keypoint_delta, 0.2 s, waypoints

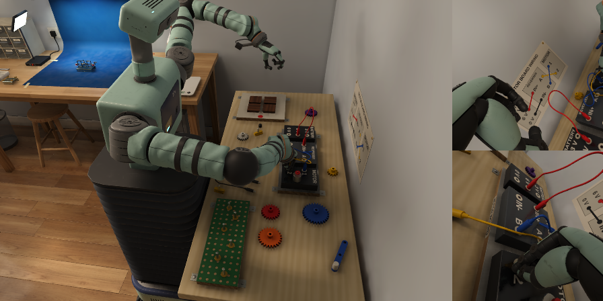R 184 842 883, 1 100 0, 64 -1 77, 0, tips 14 41 102, 21 41 105, 5 38 103. L 159 585 1173, 22 96 -19, -74 29 61, 14, tips 14 -21 91, 14 -59 92, 5 -36 63. Base. Camera 907, -4 64 77, 100 6 0

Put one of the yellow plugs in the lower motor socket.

R499494499500500499500500499t501512494i497493497m500496498 L500499500496502502503500497t500500500i500500500m500500500 B500499500
